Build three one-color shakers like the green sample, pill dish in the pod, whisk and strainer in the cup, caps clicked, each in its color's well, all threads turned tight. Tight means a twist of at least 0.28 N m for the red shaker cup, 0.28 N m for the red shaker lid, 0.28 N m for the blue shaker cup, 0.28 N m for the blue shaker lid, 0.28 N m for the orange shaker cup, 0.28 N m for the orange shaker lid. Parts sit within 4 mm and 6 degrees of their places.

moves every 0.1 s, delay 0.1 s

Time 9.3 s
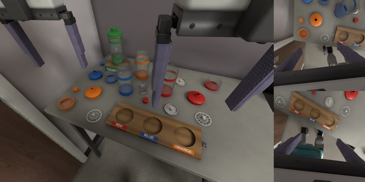C544 R526539287500600500600500495128e599487275 L443545329500600500600500496128e391494276 E503545

hold
R500497500 L500497500
R500491500e500491500 L500491500e500491500
R500483500e500482500 L500482500e500482500
R500477500e500478500 L500476500e500478500
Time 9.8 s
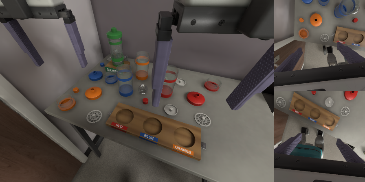C545 R526538287500600500600500495128e598488275 L443545329500600500600500496128e391495276 E503545

R500475500e499478500 L500476500e501478500
R500476500e499478500 L500477500e501478500
R500479500e500479500 L500479500e500479500
R500485500e501481501 L500485500e499481500
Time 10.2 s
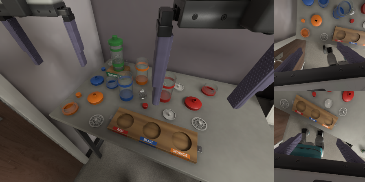C545 R526537287500600500600500495128e598488275 L443544329500600500600500496128e392494276 E503545

R500493500e501488501 L500493500e498489500
hold
hold
hold
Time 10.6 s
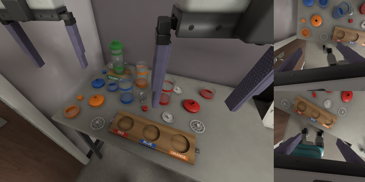C544 R526539287500600500600500495128e599487275 L443546329500600500600500496128e391494276 E503545

hold
hold
L500500500 B509500494
B524500485
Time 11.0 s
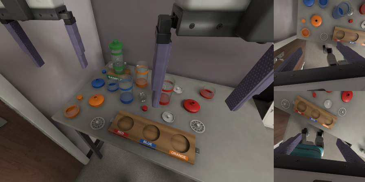C544 R526539287500600500600500495128e599487275 L443545329500600500600500496128e391494276 E503545

B538499475
B546499470
L501501502 B545499471
B534499478
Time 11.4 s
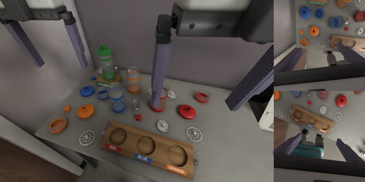C545 R526539287500600500600500495128e598487274 L443546329500600500600500496128e391494276 E503545

B517499489
hold
L499498496
hold
